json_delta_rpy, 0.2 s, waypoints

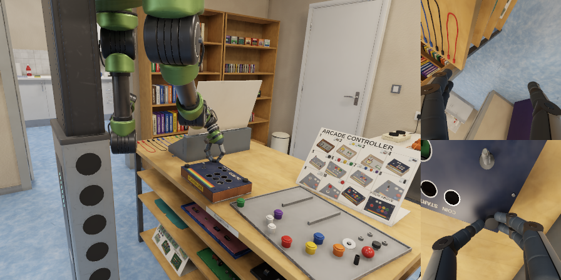R 524 191 875, 0 0 -100, -41 91 0, 19, tips 0 -19 144, 12 15 145, -12 20 147. L 166 595 941, 16 53 -83, -85 -36 -39, 126, tips 0 75 145, 12 -74 147, -12 -74 147. Base. Camera -236 -837 1366, 55 78 -29, 82 -57 4

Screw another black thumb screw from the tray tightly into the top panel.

{"right": {"position": {"x": 0.1, "y": 0.2, "z": 12.0}, "index": {"index_x": 0.0, "index_y": -0.4, "index_z": -0.5}, "middle": {"middle_x": 0.0, "middle_y": 0.3, "middle_z": 0.1}}, "left": {"position": {"x": 0.1, "y": 0.0, "z": -0.1}, "rotation": {"roll": 0.1, "pitch": 0.0, "yaw": 0.0}}}
